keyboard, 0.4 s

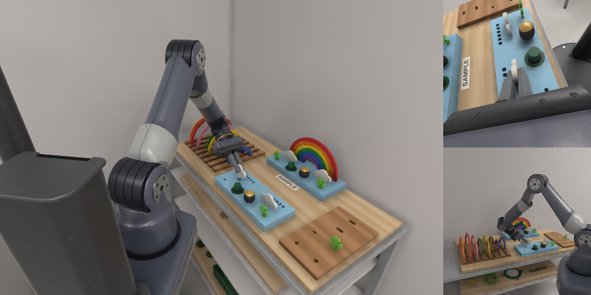R 59 546 809, 40 65 -65, -85 0 -52, 8. Base. Camera 640, -1 49 87, 100 1 0

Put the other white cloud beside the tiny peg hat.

> d1 f4 s1 x8
